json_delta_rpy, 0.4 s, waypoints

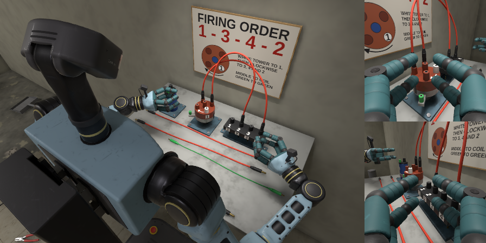R 459 -270 148, 46 88 9, 89 -47 1, 19, tips 18 -17 131, 19 18 131, -19 17 131, -19 -17 131. L 465 109 180, 64 -77 7, -76 -64 -4, 19, tips 18 18 131, 19 -18 131, -19 -18 131, -19 17 131. Base. Camera -95 -369 799, 54 44 -72, 57 -82 -7

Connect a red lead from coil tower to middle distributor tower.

{"right": {"position": {"x": -0.9, "y": 0.6, "z": 0.3}, "rotation": {"roll": 0.0, "pitch": 0.1, "yaw": 0.0}, "thumb": {"thumb_x": 0.0, "thumb_y": -0.1, "thumb_z": 0.0}, "index": {"index_x": 0.0, "index_y": 0.3, "index_z": 0.1}, "middle": {"middle_x": 0.0, "middle_y": 0.3, "middle_z": 0.1}, "ring": {"ring_x": 0.0, "ring_y": -0.4, "ring_z": 0.1}}, "left": {"position": {"x": -0.9, "y": 0.7, "z": -0.1}, "grip": 0.18, "thumb": {"thumb_x": 0.0, "thumb_y": 0.2, "thumb_z": 0.1}, "index": {"index_x": 0.0, "index_y": -0.3, "index_z": 0.6}, "middle": {"middle_x": 0.0, "middle_y": -0.8, "middle_z": 0.3}, "ring": {"ring_x": 0.0, "ring_y": 0.2, "ring_z": 0.0}}, "base": {"forward": -78.8, "left": 30.2, "turn_left": 0.0}}
